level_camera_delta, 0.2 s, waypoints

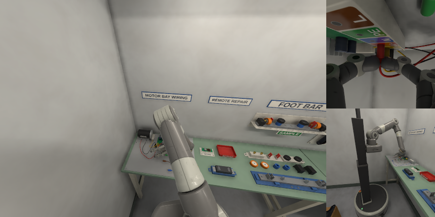R -20 845 593, -70 56 45, -54 0 -84, 0, tips 0 -13 157, 30 103 173, 0 9 160, -30 105 171. Base. Camera 1741, 0 60 80, 100 0 0

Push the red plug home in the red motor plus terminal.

R500499500499500500515t500490501i500520486m500511500r500516489 B500500500
